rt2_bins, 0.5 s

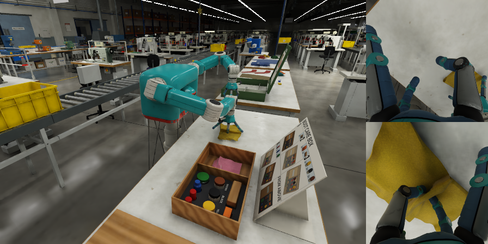R 393 42 13, 0 1 -100, -16 99 1, 11, tips 0 -11 123, 96 0 109, 0 13 123, -92 0 112. L 350 308 154, 1 1 -100, 99 17 1, 47, tips 0 30 123, 96 0 109, 0 -30 123, -96 0 108. Base. Camera 555 -1097 616, -35 83 -43, 92 39 -1

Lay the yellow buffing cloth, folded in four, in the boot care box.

0 128 128 128 128 128 128 255 128 133 128 128 128 128 128 123 128 128 128 128 128 128 128 128 128 128 160 128 128 128 128 128 128 128 128 128 128 128 128 128 128 128
